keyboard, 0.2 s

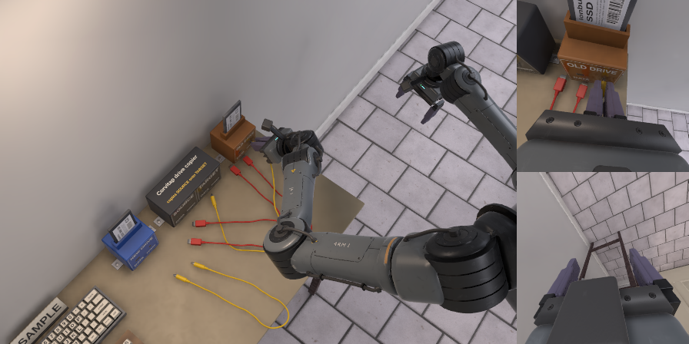R 460 1182 861, -10 99 1, 60 7 -80, 94. L 20 1243 766, -58 68 45, 62 0 78, 9. Base. Camera 2144, 1 88 48, 100 -2 0

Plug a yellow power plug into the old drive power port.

L> a7 r3 w5 x9
